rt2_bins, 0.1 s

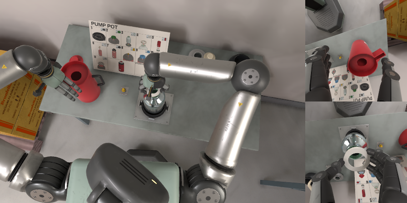R 471 -66 274, 1 2 -100, 15 99 2, 61, tips 0 -38 144, 23 33 146, 0 41 147, -23 33 146. L 445 327 329, 1 0 -100, 50 87 0, 126, tips 0 76 145, 23 -74 147, 0 -74 147, -23 -74 147. Base. Camera 112 -74 1225, 30 1 -95, 4 -100 0

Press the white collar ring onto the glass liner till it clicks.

0 128 128 128 128 128 128 163 128 128 128 128 128 128 128 128 128 128 128 128 128 128 128 128 128 128 0 128 128 128 128 128 128 128 128 128 128 128 128 128 128 128
